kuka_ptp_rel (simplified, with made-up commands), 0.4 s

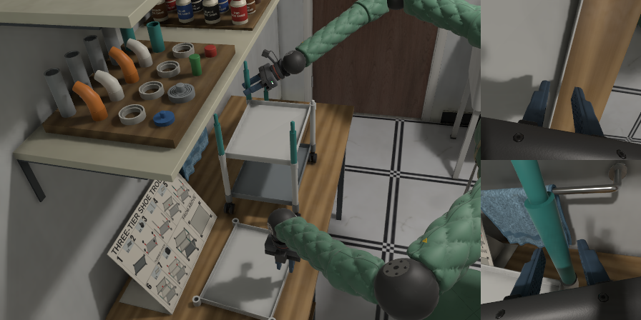R joints 92 48 -106 98 23 -28 -105, 983 -196 333, 84 35 -41, 39 -92 0, 43. L joints 85 61 -114 105 -101 63 -46, 698 394 66, 0 0 -100, -100 6 0, 30. Torso joints 778. Base. Camera 446 1259 1298, 29 -70 -65, -95 -30 -10

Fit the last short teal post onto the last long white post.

R: PTP_REL {A1 1.53, A2 4.09, A3 -0.03, A4 5.89, A5 0.19, A6 -3.40, A7 0.29}
